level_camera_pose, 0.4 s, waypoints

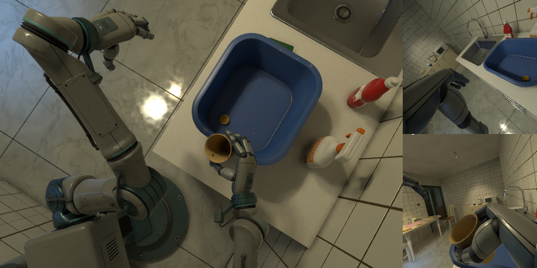R 45 775 60, -57 48 67, 54 -39 75, 63, tips 15 7 123, 20 89 123, 4 82 123, -12 82 120, -28 81 107. L -167 653 270, 0 100 0, -74 0 -67, 93, tips 15 10 122, 21 -103 119, 4 -105 123, -13 -106 119, -28 -102 98. Camera 1033, -1 99 12, 100 1 0
R511694265443548567554461575063t500500500i500500500m500500500r500500500l500500500 L458663317500600500426500433093t500500500i500500500m500500500r500500500l500500500

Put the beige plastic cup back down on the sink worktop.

R498707253425535555553484583048t500514498i500493501m500496500r500499500
